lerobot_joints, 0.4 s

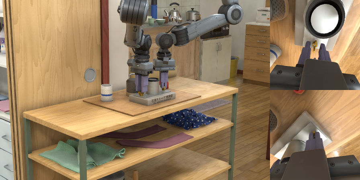R joints -8 13 -65 92 8 -77 92, 158 16 67, 0 0 -100, -56 -83 0, 3. L joints -18 34 -42 107 -27 -67 -15, 163 163 74, 0 0 -100, -100 3 0, 24. Torso joints 681. Base. Camera -1145 1604 547, 66 -71 -24, -73 -68 0
{"right_j1.pos": -7.7, "right_j2.pos": 12.6, "right_j3.pos": -64.7, "right_j4.pos": 91.5, "right_j5.pos": 7.7, "right_j6.pos": -76.9, "right_j7.pos": 92.2, "right_grip.pos": 3, "left_j1.pos": -18.4, "left_j2.pos": 34.1, "left_j3.pos": -42.3, "left_j4.pos": 106.6, "left_j5.pos": -27.2, "left_j6.pos": -67.1, "left_j7.pos": -14.5, "left_grip.pos": 25, "t1.pos": 680.6, "forward.pos": 0.0, "left.pos": 0.0, "turn_left.pos": 0.0}

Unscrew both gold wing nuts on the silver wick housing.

{"right_j1.pos": -3.7, "right_j2.pos": 14.4, "right_j3.pos": -65.8, "right_j4.pos": 91.7, "right_j5.pos": -10.3, "right_j6.pos": -76.9, "right_j7.pos": 78.7, "right_grip.pos": 0, "left_j1.pos": -17.5, "left_j2.pos": 34.0, "left_j3.pos": -43.5, "left_j4.pos": 104.9, "left_j5.pos": -26.0, "left_j6.pos": -66.1, "left_j7.pos": -15.1, "left_grip.pos": 25, "t1.pos": 680.4, "forward.pos": -0.2, "left.pos": 0.2, "turn_left.pos": 0.0}
